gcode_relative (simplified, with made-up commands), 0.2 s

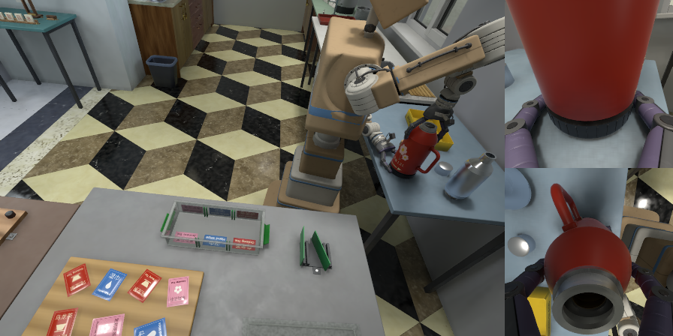R 341 -78 965, 0 0 -100, -99 -13 0, 99, tips 0 -59 146, 0 56 147. L 338 -71 792, 56 -80 -19, -82 -57 0, 105, tips 0 61 146, 0 -60 147. Base. Camera -146 -1025 1552, -14 69 -71, 97 25 6

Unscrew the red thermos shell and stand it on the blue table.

T1 G91 G1 X0.4 Y0.9 Z0.5 A0.1 B0.1 C-22.1 S84.2
T2 G91 G1 X0.0 Y0.0 Z0.0 A0.0 B0.0 C0.0 S126.1
T2 M100 (thumb) 0.0 11.3 -1.2
T2 M100 (index) 0.0 -12.0 -0.6
